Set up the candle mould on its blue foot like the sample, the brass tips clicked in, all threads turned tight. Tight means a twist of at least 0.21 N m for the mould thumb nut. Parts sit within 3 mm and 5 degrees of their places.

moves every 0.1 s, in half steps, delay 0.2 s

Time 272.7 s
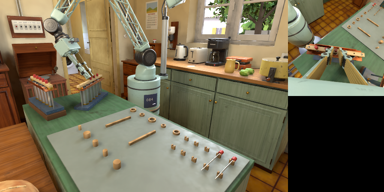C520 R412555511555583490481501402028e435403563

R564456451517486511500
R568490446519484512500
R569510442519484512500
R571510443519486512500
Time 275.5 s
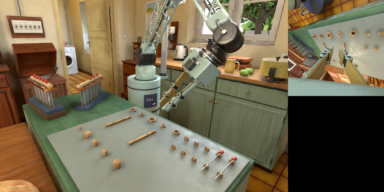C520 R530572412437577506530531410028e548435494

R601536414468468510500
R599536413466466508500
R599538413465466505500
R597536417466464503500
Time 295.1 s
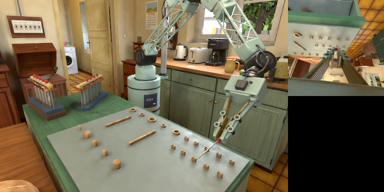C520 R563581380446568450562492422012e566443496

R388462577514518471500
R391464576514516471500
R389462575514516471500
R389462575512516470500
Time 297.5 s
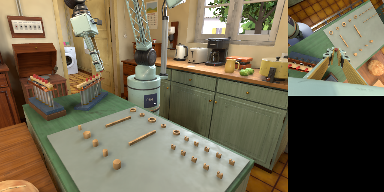C520 R438538467533593487495488401012e467393557

R398466568510512476500
R396466569511512474500
R408476561510510476500
R428490548510506480500
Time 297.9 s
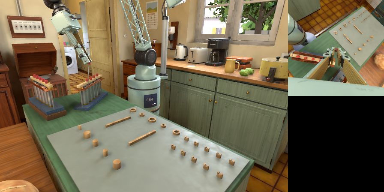C520 R417531482548587487484495401012e452397560

R457500530507502488500
R481504514
R495502502
hold
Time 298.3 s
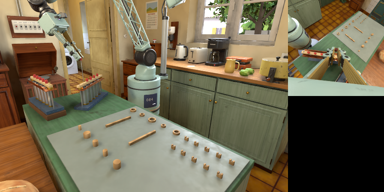C520 R407530489557582489481500402012e441402559

hold
R499506497
R499514497499502502500
R499520497
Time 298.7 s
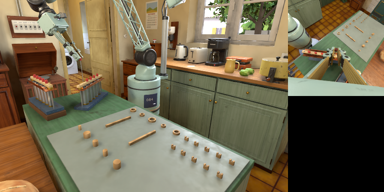C520 R406531489556582490481500402012e441402559

R500520500
R498520499
R500518500
R500512500
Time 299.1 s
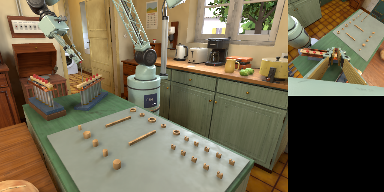C520 R406534488556582489480500402012e440403558

hold
hold
hold
R500522500
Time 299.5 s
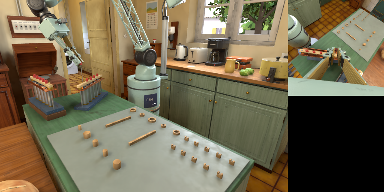C520 R406536488555583489480500402012e439403557

R500546500
R499562497
R498562499
R500564500
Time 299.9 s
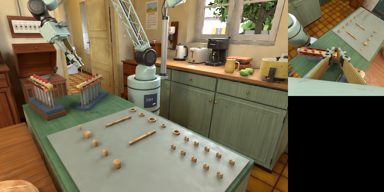C520 R406544488556582489480500402012e435405555

R499564502499500502500
R500554500
R500542500
R500532500
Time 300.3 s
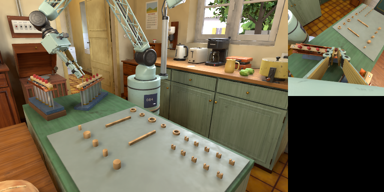C520 R406557488557582489481500402012e430410551

R500526500
R500514500
hold
hold
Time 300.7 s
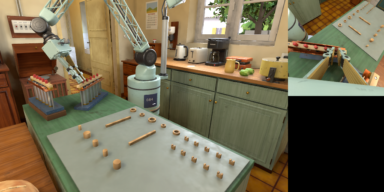C520 R406563488556582489481500402012e427412549

hold
hold
R500500500500500500510
hold
hold
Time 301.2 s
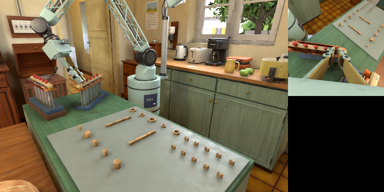C520 R406563488556582489480500402012e428412549

hold
hold
hold
R500478500
R497452501500500500540
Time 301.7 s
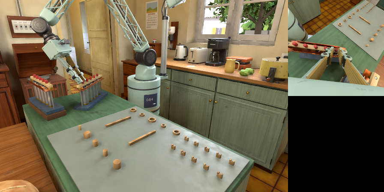C520 R406563488556582489480500402023e428412549

R490430504500500500540
R479422504500500500540
R470414505501500498536
R469410507
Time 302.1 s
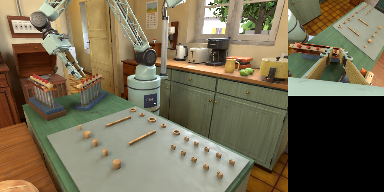C520 R405552489555583489480500402041e433407554

R472426506
R481444505
R488472502
hold
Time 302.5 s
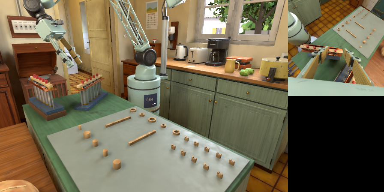C520 R399535490555583489480500402070e436404558

hold
hold
R500500500
hold
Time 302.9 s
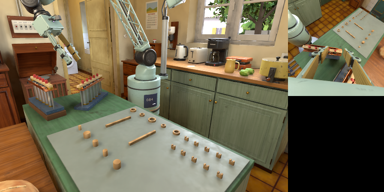C520 R398532490556582489480500402070e435404558

hold
hold
hold
hold
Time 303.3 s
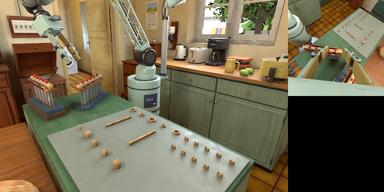C520 R398532490556582489480500402070e435405558

hold
hold
hold
hold
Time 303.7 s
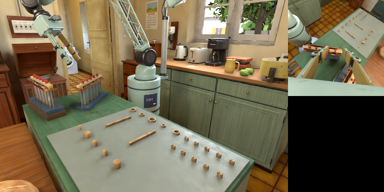C520 R398532490556582489480500402070e435405558

done
